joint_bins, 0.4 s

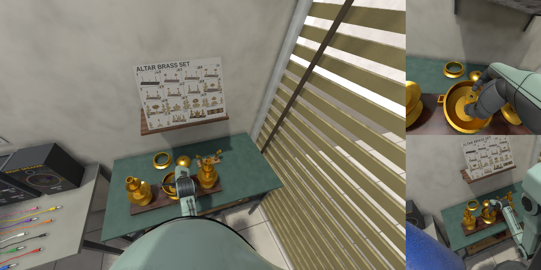R joints 0 -12 125 5 -71 27, 513 59 160, 12 36 -93, 95 -32 0, 24, tips 19 26 149, 19 86 150, 8 52 89, -14 48 80. Torso joints 755. Base. Head -12 46. Camera 108 -17 936, 67 -15 -72, -21 -98 0

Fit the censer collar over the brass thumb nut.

138 141 144 133 96 113 53 128 128 128 128 128 128 128 128 128 128 128 128 128 128 128 128 128 128
